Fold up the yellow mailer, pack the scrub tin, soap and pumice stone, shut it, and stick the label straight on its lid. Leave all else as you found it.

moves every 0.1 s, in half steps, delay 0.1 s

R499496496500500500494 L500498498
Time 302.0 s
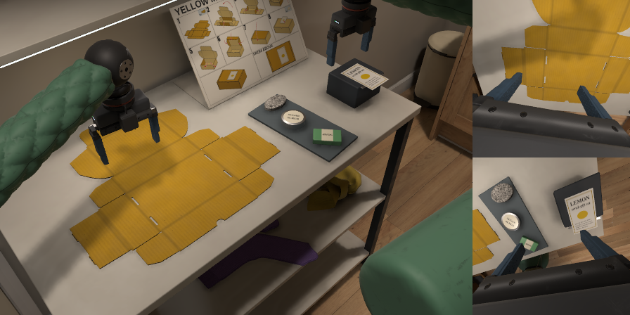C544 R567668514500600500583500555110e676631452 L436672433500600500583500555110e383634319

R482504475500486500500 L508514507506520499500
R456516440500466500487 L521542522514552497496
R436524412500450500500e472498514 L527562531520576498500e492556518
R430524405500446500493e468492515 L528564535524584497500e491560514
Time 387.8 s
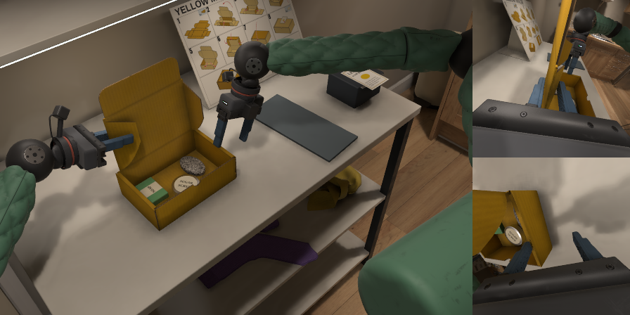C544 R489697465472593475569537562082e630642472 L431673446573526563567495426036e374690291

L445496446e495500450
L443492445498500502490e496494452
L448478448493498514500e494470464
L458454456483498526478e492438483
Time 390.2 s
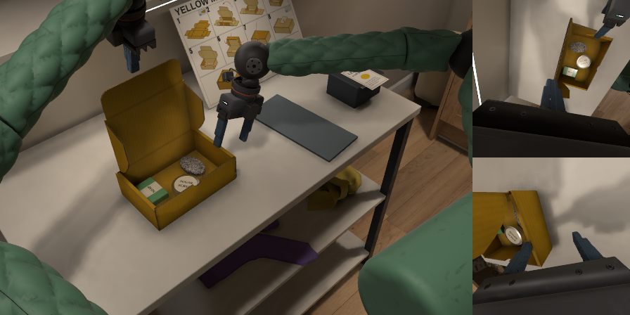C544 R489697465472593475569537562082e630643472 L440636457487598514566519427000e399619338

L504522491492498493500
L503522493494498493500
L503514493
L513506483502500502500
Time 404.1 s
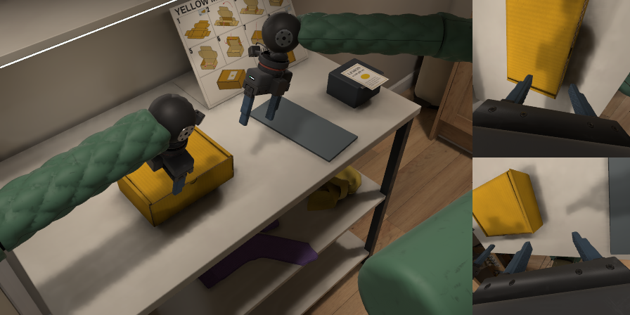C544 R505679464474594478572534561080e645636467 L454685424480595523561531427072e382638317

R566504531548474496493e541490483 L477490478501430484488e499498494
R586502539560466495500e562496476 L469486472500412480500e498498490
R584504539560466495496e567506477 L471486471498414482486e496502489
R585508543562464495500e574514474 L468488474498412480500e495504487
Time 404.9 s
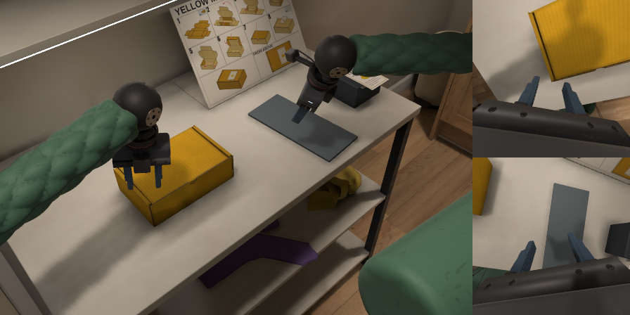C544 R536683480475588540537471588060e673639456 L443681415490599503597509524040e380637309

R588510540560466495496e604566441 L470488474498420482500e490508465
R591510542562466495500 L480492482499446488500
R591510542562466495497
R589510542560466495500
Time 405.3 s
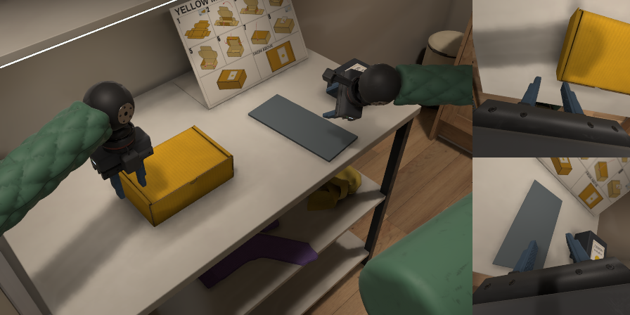C544 R554685489465566566515435574053e696654443 L438680411500600500576500565040e378638301

R588510540561466497496
R586508539561466497500
R584506537560466495496
R582508538560466495500e568562387
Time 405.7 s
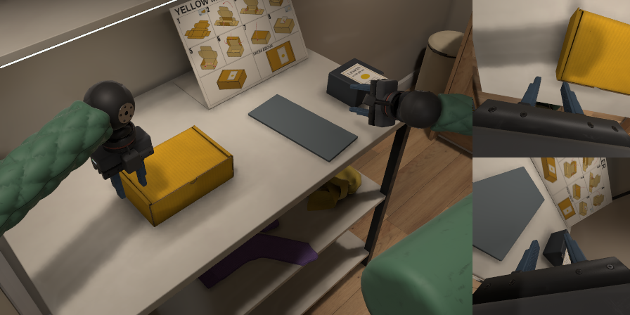C544 R572688497449537578498409541045e718671420 L439680411500600500576500565040e378638301

R582508538554468496493e554556398
R586508539533480499500
R589510544512492499492
R572506548
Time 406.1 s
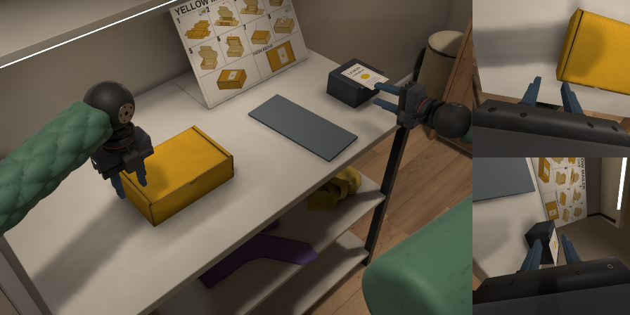C544 R590690505435514575491401511031e731682397 L439680411500600500576500565040e378638301

R549506549
R525504531
hold
hold
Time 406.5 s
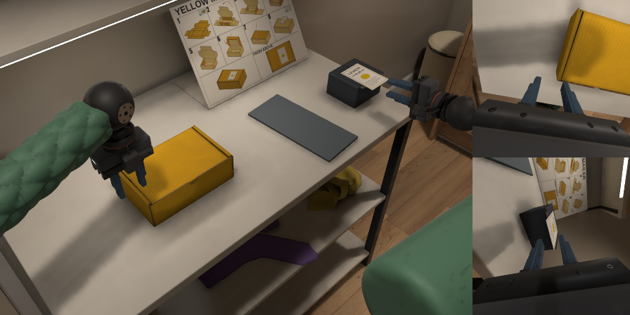C544 R599692514435514575491401511031e733681393 L438680411500600500576500565040e378638301

R500494498
R498496500
R483498518502500500500
R470500533
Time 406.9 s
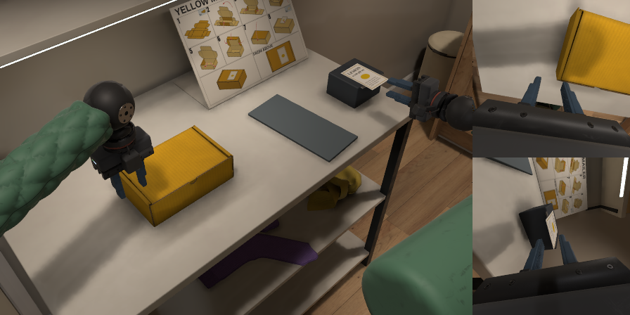C544 R598692514435514575491401511031e733681393 L439680411500600500576500565040e378638301

R465498536
R471500529500500502500
R483498514
hold
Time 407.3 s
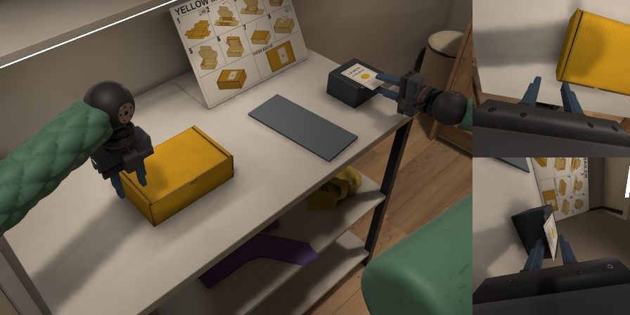C544 R592693521435513575491401510031e728680403 L438680411500600500576500565040e378638301

hold
R502496498500500500470
R500496498e497504507
hold
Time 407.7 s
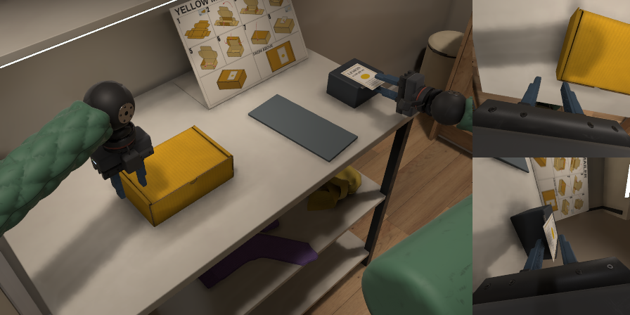C544 R592693522435513575492401510025e728680403 L439680411500600500576500565040e378638301

hold
hold
hold
R500498498500500498500
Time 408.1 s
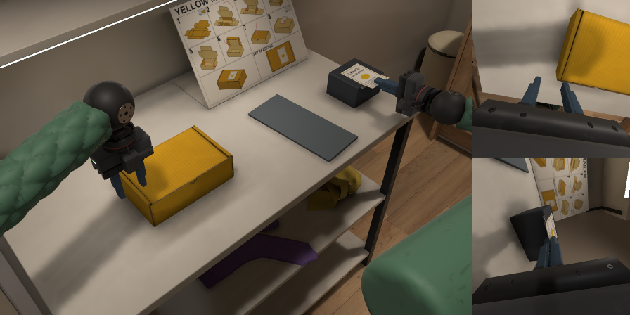C544 R592693522435513575492401510000e728681403 L439680411500600500576500565040e378638301

hold
R500496498
R500490498
R500480498
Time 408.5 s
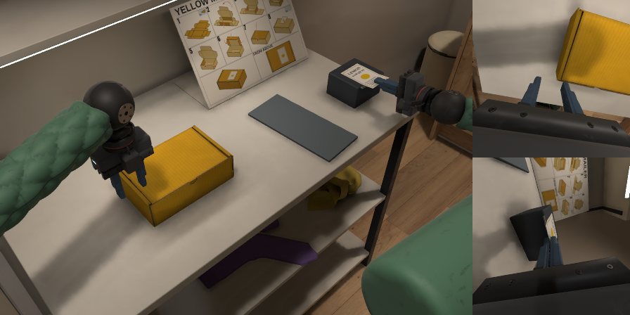C544 R592693522435513575491401510000e728681404 L439680411500600500576500565040e378638301

R500464498
R499450496
R499438496
R499432496
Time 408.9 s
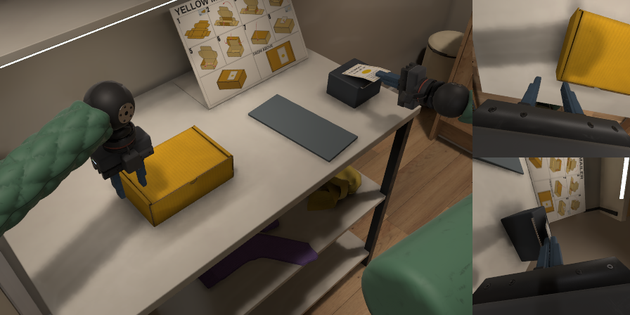C544 R592686522435514575491401510000e728679404 L439680411500600500576500565040e378638301

R500452498
hold
hold
R502494498
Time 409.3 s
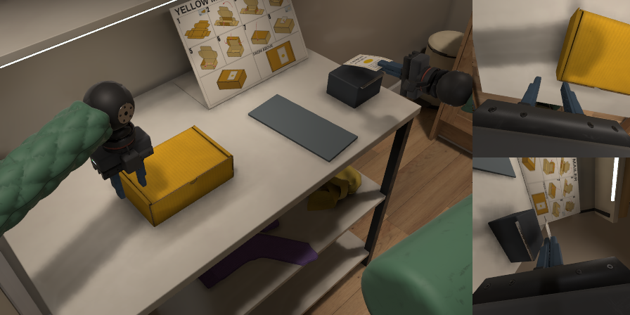C544 R592679522435514575491401510000e728676404 L439680411500600500576500565040e378638301

hold
R480490484
R443482463
R412478445
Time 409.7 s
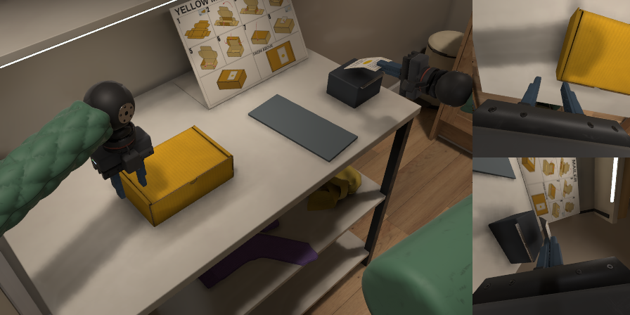C544 R587677519435514575491401510000e727676406 L439680411500600500576500565040e378638301

R401478440
R403480439
R405482441
R405486439
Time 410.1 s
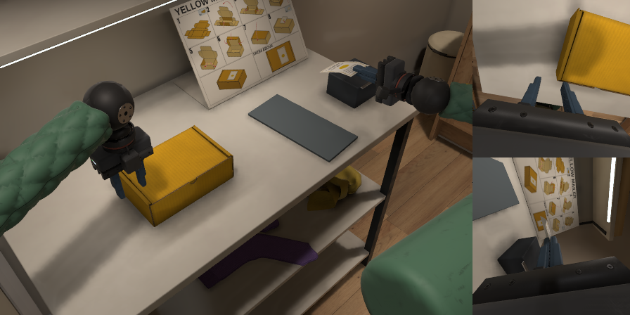C544 R570674508435514575491401510000e722673415 L438680411500600500576500565040e378638301

R403486437
R401488438e430460585 Le502502508
R403490439500502500500
R400490436
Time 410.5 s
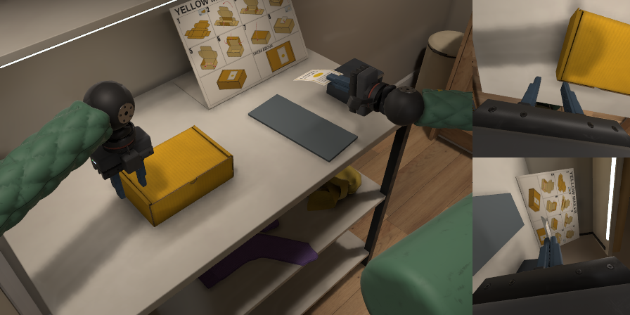C544 R551673497435514575491401510000e711667429 L438680411500600500576500565040e378638301

R397494432
R405496437e401460583
R405494437e389456581
R406494436e383456576
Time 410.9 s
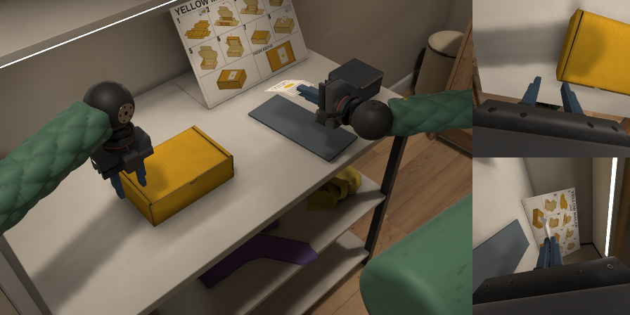C544 R530672484436514576491401510000e694658445 L438680411500600500576500565040e378638301

R405496437e377462574
R405496437e372466569
R402498435e363468564
R404498435e361470557
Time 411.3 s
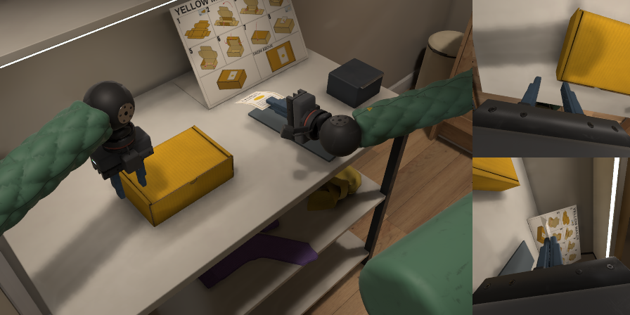C544 R511672472436514575491401510000e670650460 L438680411500600500576500565040e378638301

R404498435e355476550
R406500434e351478540
R406502436e349486532
R404504435e350488526
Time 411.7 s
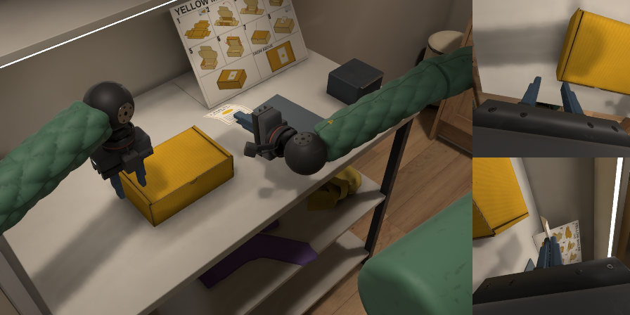C544 R491672459436514576491401510000e642644470 L438680411500600500576500565040e378638301

R406506436e350494516
R409510438e359498510 L508498519
R411514439e364502503 L520500555
R429522454 L531502587
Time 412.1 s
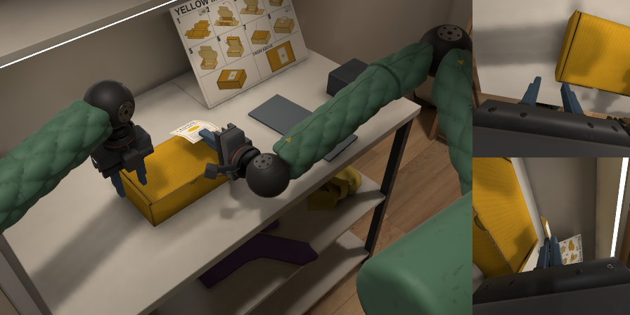C544 R471675446436514576491401510000e612641474 L439680414500600500576500565040e378637302

R466536477 L533502597
R496546493 L536502599
R507546494 L535500597
R509538492e491528504 L533500595e543498597
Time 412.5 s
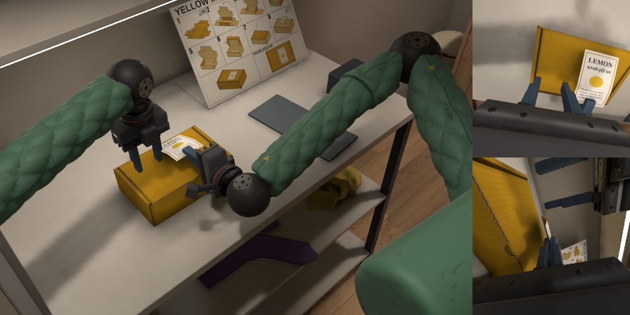C544 R464683442436514576491401510000e597645474 L445681434500600499576500565040e384636321

R509532492e492524502 L530500594
R507518494e496516501 L528506584
L523520567
R502500498 L513524542
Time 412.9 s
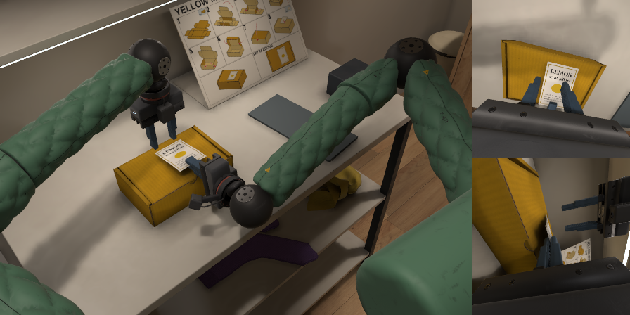C544 R465689441436514576491401510000e595649475 L451683452500600499576500565040e392635338

L506514517
hold
hold
hold
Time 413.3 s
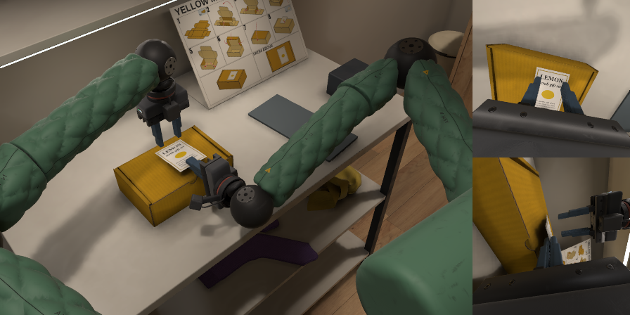C544 R466689441436514575491401510000e595649475 L452686456500600500576500565040e395637344

hold
hold
R502498502
hold
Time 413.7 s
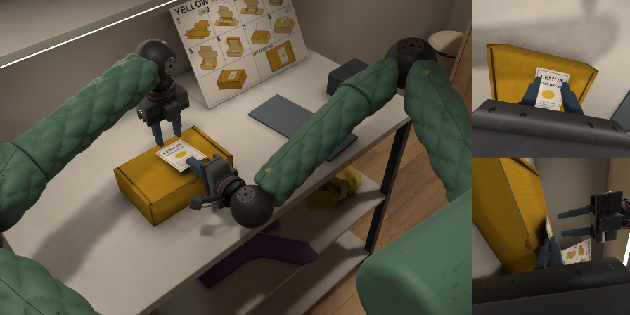C544 R466689441436514575491401510000e595649475 L452686456500600500576500565040e395637344

hold
hold
L502516498
R500498498 L502534498
